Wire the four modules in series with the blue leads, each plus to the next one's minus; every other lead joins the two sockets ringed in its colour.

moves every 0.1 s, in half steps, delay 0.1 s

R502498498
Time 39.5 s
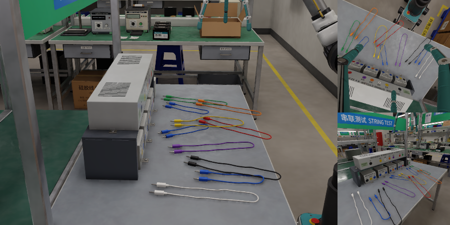C523 R549559583500600500482500402175t500404700i583548700m417548700e620510636

hold
hold
hold
R502498496
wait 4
R502500500500500502500
R496512514500500510500t500506500i495497500m505497500e497518538
R489528534500498520500t500512500i490494500m510494500e506528570
R479550556499498530500t500512500i490494500m510494500e512548608
R474566573497498540500t500511500i491495500m509495500e525562631
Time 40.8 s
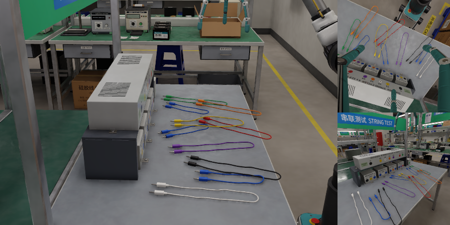C523 R547562586495600500483499401160t500413700i575543700m425543700e621513644

R472580577493500546500t500511500i490495500m510495500e539570639
R474586571491504548500t500511500i490495500m509495500e551570633
R479588556489508548500t500511500i491495500m509495500e553574623
R483586538485512544500t500511500i491494500m509494500e540586613
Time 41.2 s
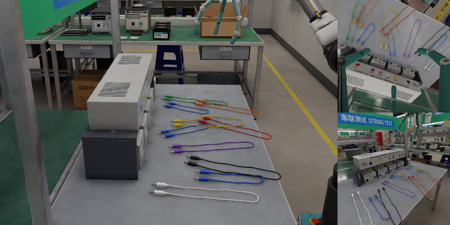C523 R541574598472596497483492402133t500428700i563537700m437537700e628523665

R486580520481518540500t500511500i491494500m509494500e532586597
R488572508477522537500t500511500i490494500m510494500
R490558496473528531500t500511500i490494500m510495500
R492546488471530527500t500511500i490494500m510495500
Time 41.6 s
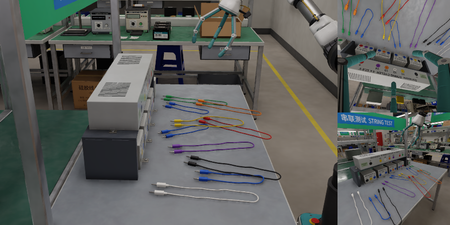C523 R537587602449586491475476406100t500444700i550528700m450529700e632535677

R492536482468532521500t500512500i490494500m510494500
R490530480466532517500t500512494i490494498m510494500
R488522478466534513500t500512483i490494488m510494490
R485514476466536511500t500512472i490494478m510494479e496518510
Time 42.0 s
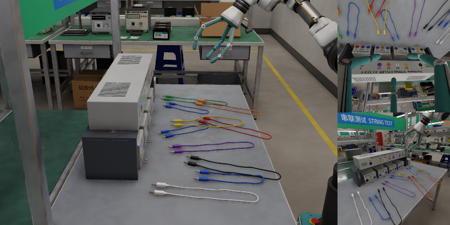C523 R534592599439578487463458417068t500461692i535520696m464521697e633540682

R485508472468538509500t500511476i490494472m510494470
R485504470470538507500t500511486i491495480m509495478
R489500466470540505500t500511495i491496490m509495489
R491498462472542503500t500507499i492496498m508495498
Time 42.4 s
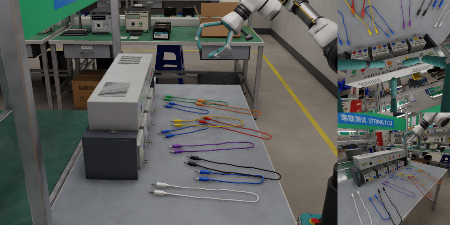C523 R531593596433574488450444435037t500476668i522513668m477513668e630540680

R497494458474542501500t500505500i495497500m505497500
R501492452474542501500t500504500i496497500m504498500
R507490446476544497500t500503499i497498499m503498499e465462451
R513490442478544494500t500511494i487493493m513493493
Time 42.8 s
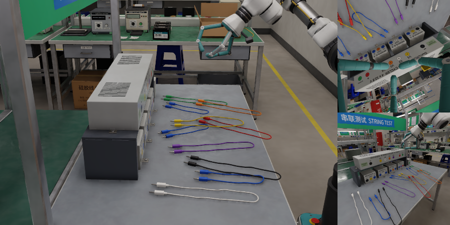C523 R531592589431572493437436456023t500483667i516509667m484509667e625537674

R519490436480546492500t500502499i498499499m502499499
R525490431482544490500t500508497i491495496m509495496
R527490431480544488500t500495504i505503504m495503504
R527490431480544488500
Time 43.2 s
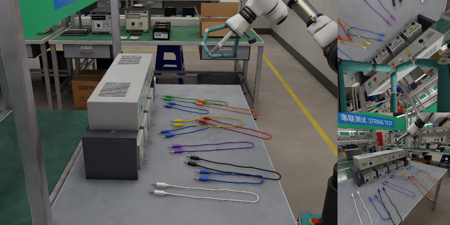C523 R534591580434575502426436480007t500490665i508505664m492505664e618528662

R527488431480544488500t500494503e472456419
R525488433482544488500e476458418
R521488440484540488500e482464428
R517490450486532490500i501500500
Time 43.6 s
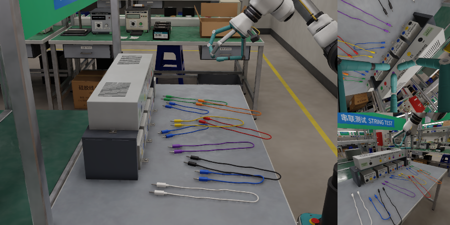C523 R537590572439579508421439501019t500484668i514508667m486508667e614521649

R511492468490522494500
hold
hold
hold
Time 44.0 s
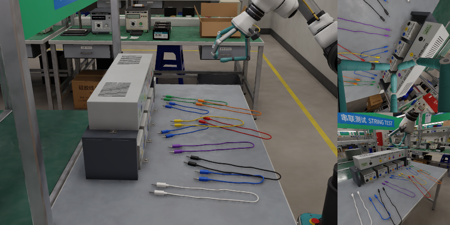C523 R539589567443582511420442514020t500484668i514508667m486508667e613519645

R502498496
hold
B500501501
B497506511
B491515528
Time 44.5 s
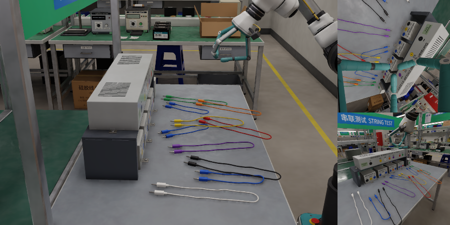C523 R539589567443582510420442514020t500484668i514508667m486508667e613519643

B486523542
B485525545
B489519534
B495508516
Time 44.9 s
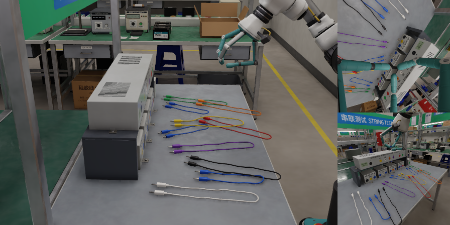C523 R542590540442582504419442505020t500484668i514508667m486508667e606519624

hold
hold
hold
hold
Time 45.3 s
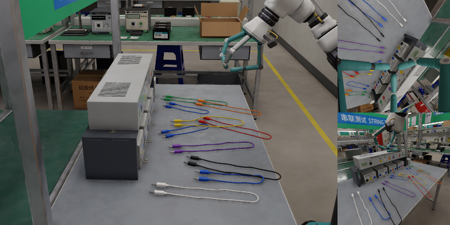C523 R543590539442582503418442504020t500484668i514508667m486508667e607519626

hold
hold
hold
hold
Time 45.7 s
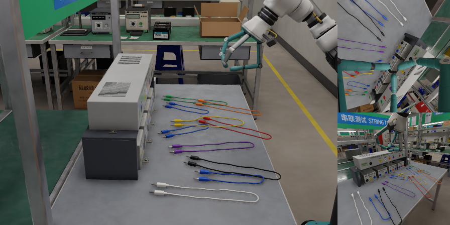C523 R543590539442582503418442504020t500484668i514508667m486508667e606519625

hold
hold
R502498498i490495505m510494505
hold
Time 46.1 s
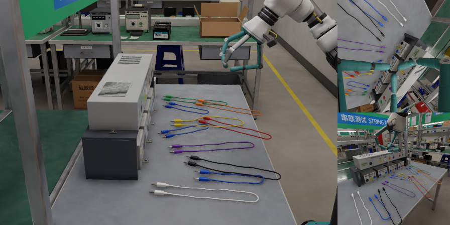C523 R543590539442582503418442504019t500484668i514508668m486508668e606519625

Ri490495505m510494505
Ri490494504m510494504
Ri490494504m509495504
Ri493497505m507497505
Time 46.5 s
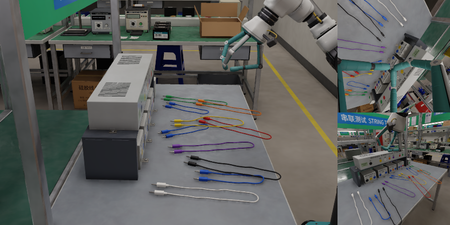C523 R543590539442582503418442504004t500484668i505501677m496500677e606519625

Ri496500506m503501506
Ri499502506m501503506
Ri501503507m499504507
Ri504503507m497504507
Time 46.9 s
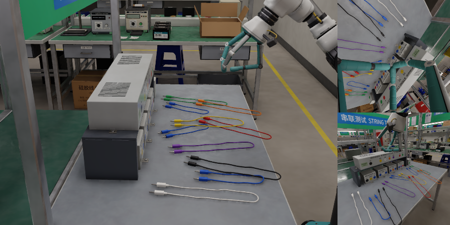C523 R543590539442582503418442504005t500484668i505502687m495502687e606519625

Ri505504507m495504507
Ri507504506m493504506
Ri508505506m492504506
Ri506504505m494504505
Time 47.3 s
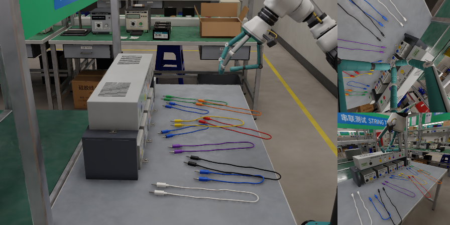C523 R543590539442582503418442504016t500484668i512507696m488507696e606519625

Ri504502503
hold
R502496496
R505496494
hold
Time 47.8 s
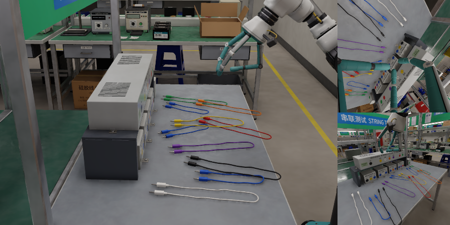C523 R543589539442582503418442504024t500484668i517510700m483510700e606519625

hold
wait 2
R496510514
R490522533
R481542564500498500500
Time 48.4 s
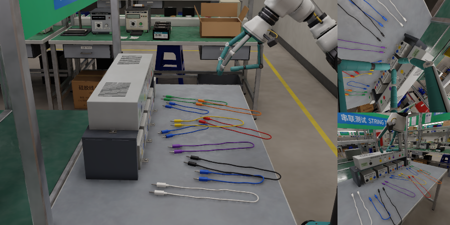C523 R543590539442582503419442504024t500484668i517510700m483510700e606520626

R474558588
R471570603e505560599
R468574611500498500500e511566602
R468574611500496500500e517570602
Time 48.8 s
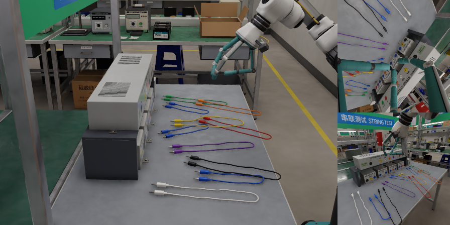C523 R538599552442582502418442503024t500484668i517510700m483510700e607528640

R468574613e519576601
R468576611500496500500e523580599
R468576613502496500500e528582594
R468576611e532584590
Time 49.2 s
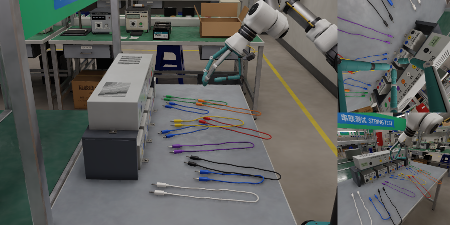C523 R533611570442582501418442502024t500484668i517510700m483510700e610539655

R468576613502496500500e537582583
R466574613
R468574613500496500500
R468576613
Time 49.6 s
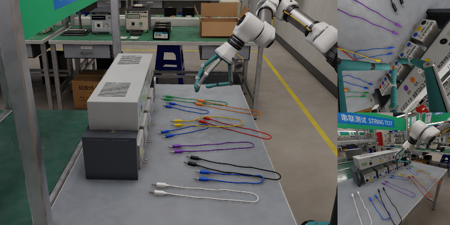C523 R527624590443582500418443500024t500484668i517510700m483510700e616552667

R468576613e547594566
R468576613502498500500e548592560
R468574611e547582551
R471564597502498500500
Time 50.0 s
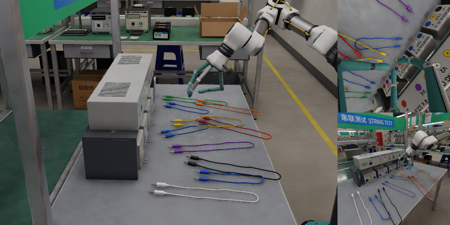C523 R521636607443582499418443498024t500484668i517510700m483510700e623565677

R478550576
R487530547
R495514524
R499504508
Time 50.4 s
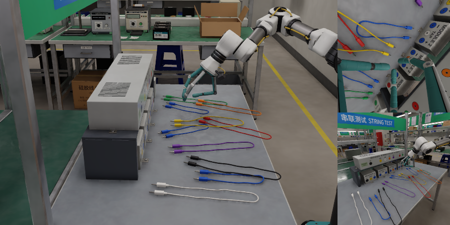C523 R518642617443582498418443498024t500484668i517510700m483510700e627571680

hold
hold
hold
R494516499
R484540502
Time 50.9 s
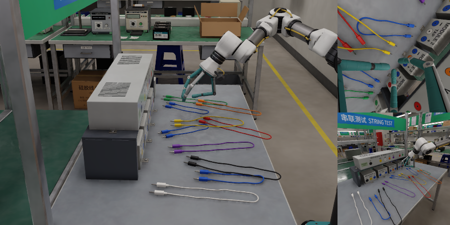C523 R518643618443582499418443498024t500484668i517510700m483510700e627571680

R471574505500502500500
R465600506500504500500e467554492
R469604505e470562495
R479596504e476560495
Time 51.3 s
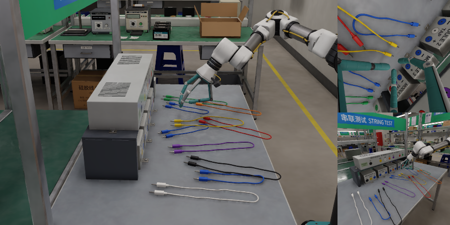C523 R513657619443582500418443499024t500484668i517510700m483510700e622577678

R490574501e488542499
R496552500500500502500e490528497
R500530498
hold
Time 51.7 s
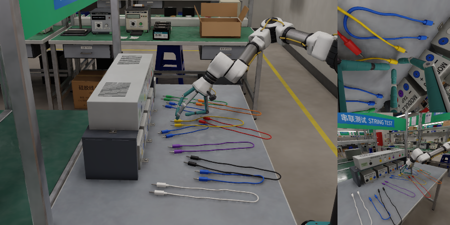C523 R512667619443582499418443499024t500484668i517510700m483510700e620582678

hold
hold
hold
hold
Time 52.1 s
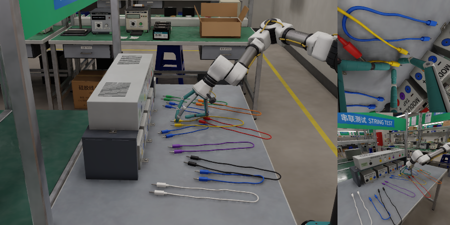C523 R511668619443582499418443499024t500484668i517510700m483510700e620583678

hold
R500496498
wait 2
R500498498
R502502498
R502506498
R502508498
R502510498
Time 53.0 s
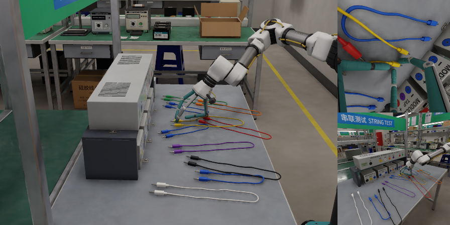C523 R511669619443582499418443499024t500484668i517510700m483510700e619583678

R502510498
R502510498
R502510498
R502496498m500499500
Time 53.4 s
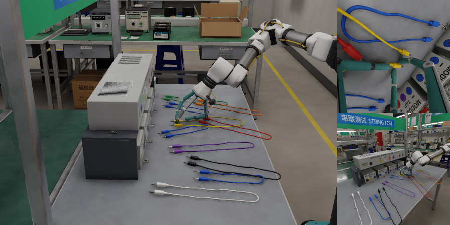C523 R511670619442582499418442499025t500484668i517511699m483511700e619584678

Rm499497499
Ri501498500m499496499
Ri501497500m499495499
hold
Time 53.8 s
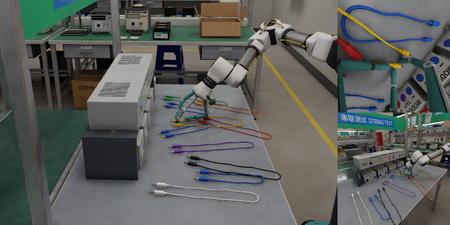C523 R511669619442582499418442499024t500484668i518509699m482508699e619584678

Rm500498501
Rm501501502
R504498496i499501500m502503502
R507498495m502505502
Rm502504500
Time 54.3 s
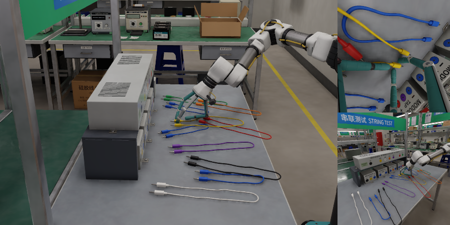C523 R512669619443582499418443499024t500484668i517509699m483511701e619584678

Rm501502499
Rm499498498
hold
Ri488493496m510491496
Rm511492496
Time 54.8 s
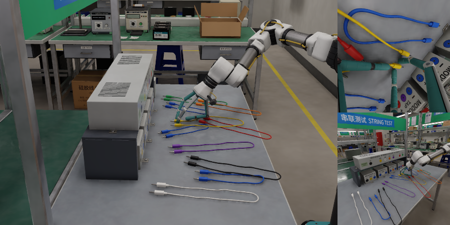C523 R512669619443582499418443499016t500484668i511506698m489507698e619584678

Ri488493496m511493496
Ri488494495m512494495
hold
Ri489496496
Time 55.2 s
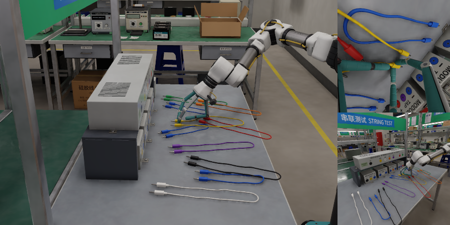C523 R512669619443582499418442499012t500484668i510503696m490503697e619584678

Ri489498496m511497496
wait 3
R502484498
R502464498
R502432498
R502404498
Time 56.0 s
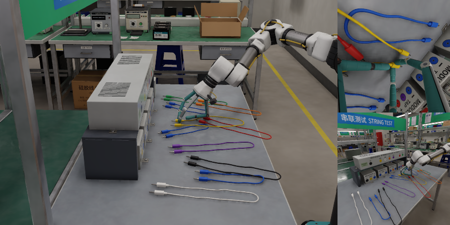C523 R512667619443582499418443499012t500484668i510503696m489503697e620582678

R500376496e516456504
R502360496500502500500e516448502
R500348496e516440500
R503344494500504500500e510440497
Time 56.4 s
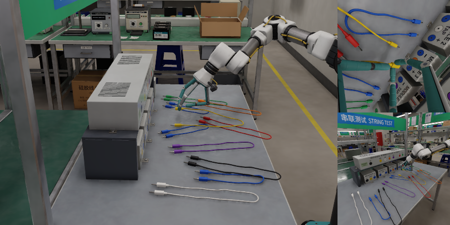C523 R512649619442582499418442500012t500484668i510503696m489503697e623575679

R500344482e500440486
R498350466502504498500e486434478
R491372433e464434464
R487400400e442432445
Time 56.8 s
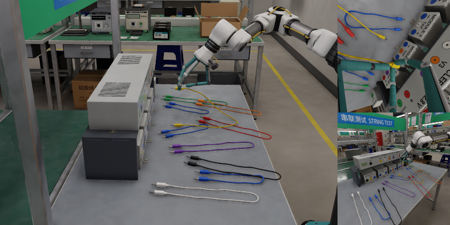C523 R511626616442582501418442501012t500484668i510503696m489503697e621565676

R482438371500504498500
R476466354
R475484346500504500500
R473494344e408464401
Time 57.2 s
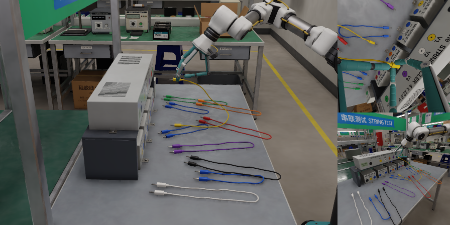C523 R508615595443582502418443503012t500484668i510503696m489503697e608556663

R468504348
R459514359
R449528398
R442536441
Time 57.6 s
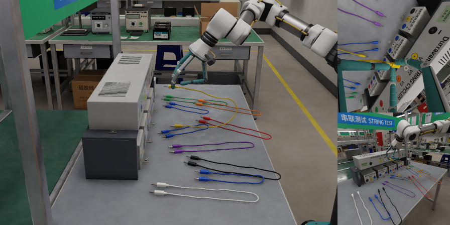C523 R503617575443582503418443503012t500484668i510503696m489503697e594552647

R446536478
R458528495e480520484
R474516499
hold
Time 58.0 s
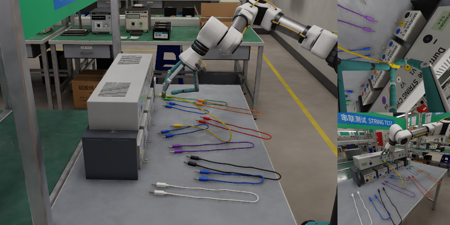C523 R494622571443582502418443503012t500484668i510503696m489503696e590555643

hold
hold
hold
hold
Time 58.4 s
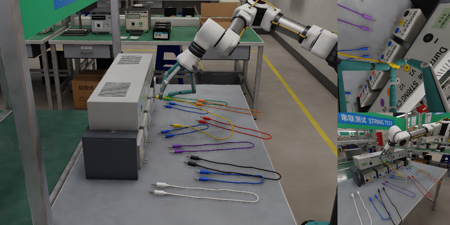C523 R493623571443582502418443503012t500484668i510503696m489503696e590556643

hold
hold
R490496497
R480496498500500498500
